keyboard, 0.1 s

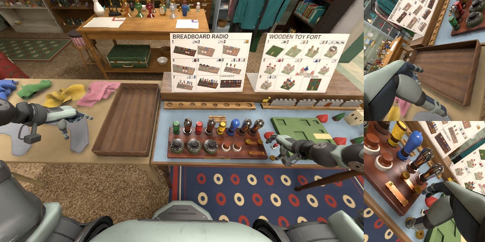R 397 550 253, 0 100 0, -6 0 100, 65, tips 13 1 104, 20 77 105, 5 80 105, -8 34 56. L -374 421 283, 0 100 0, -52 0 -86, 61, tips 12 11 103, 13 -89 104, 5 -36 62, -9 -34 55. Base. Camera 1397, 0 80 59, 100 -1 0

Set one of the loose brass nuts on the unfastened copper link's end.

R> d19 s1 q2 x20 thumb 0 3 0 index 0 -3 0 middle 0 -3 0
